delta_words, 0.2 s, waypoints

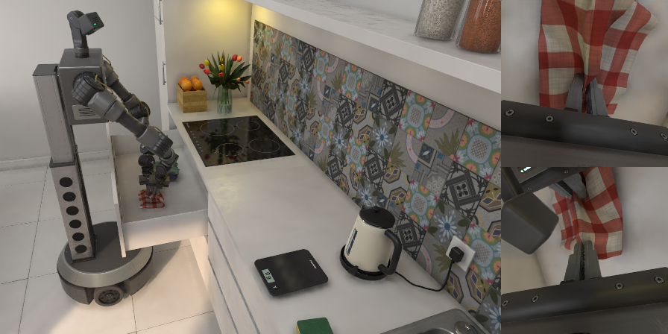R -484 1229 1790, -34 93 16, 89 27 36, 3. L -535 1298 1871, 8 98 -20, -93 0 -37, 8. Base. Camera 1323, 3 50 87, 100 -6 0

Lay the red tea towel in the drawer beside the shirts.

R right 0 tipaway 0 close 1 L right 0 close 5 B500500500
